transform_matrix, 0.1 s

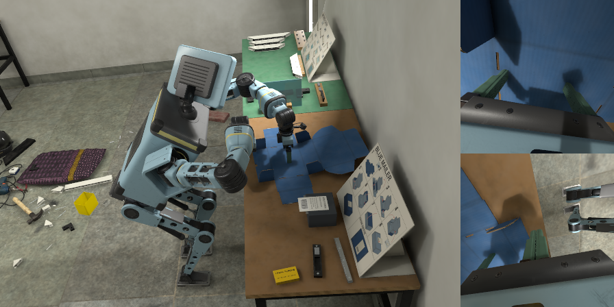R 390 -124 115, 0 1 -100, -100 1 0, 0. L 590 37 15, 1 0 -100, 3 -100 0, 110. Base. Camera 488 -1554 1326, -9 78 -63, 99 1 -12
right matrix: -0.008 -1.000 -0.003 0.390 -1.000 0.008 0.007 -0.124 -0.007 0.003 -1.000 0.115; gripper: 0.000
left matrix: 0.999 0.034 0.010 0.590 0.034 -0.999 0.000 0.037 0.010 0.000 -1.000 0.015; gripper: 0.110
base: 0.000 0.000 0.000

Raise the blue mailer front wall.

right gripper: 0.005
left matrix: 1.000 0.001 0.004 0.584 0.001 -1.000 -0.006 0.036 0.004 0.006 -1.000 0.006
